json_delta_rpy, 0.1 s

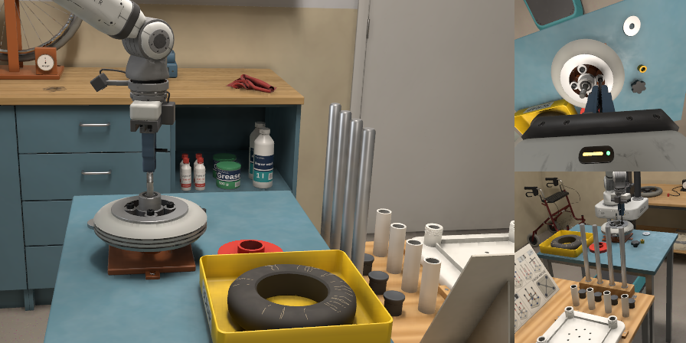R 547 271 164, 0 0 -100, 18 98 0, 5. Base. Camera 511 -932 534, 18 94 -30, 98 -18 4

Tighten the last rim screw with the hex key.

{"arm": {"grip": 0.19}}
